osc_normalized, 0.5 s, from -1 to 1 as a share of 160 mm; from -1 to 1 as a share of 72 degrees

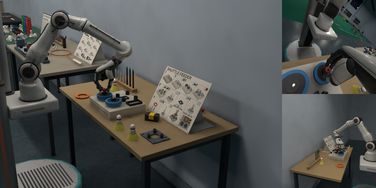R 474 -151 129, 0 0 -100, -67 74 0, 24, tips 22 43 177, 33 89 177, 8 88 177, -14 61 80, -31 59 72. Base. Camera -449 -2086 875, 49 80 -35, 85 -53 0

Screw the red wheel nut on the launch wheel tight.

[0.004, 0.002, 0.004, -0.001, -0.001, 0.607, 0.41, -0.004, -0.065, -0.004, 0.000, 0.037, 0.000, 0.000, 0.043, 0.000, 0.001, -0.017, 0.041, -0.005, -0.010, 0.029, 0.000, 0.000, 0.000]
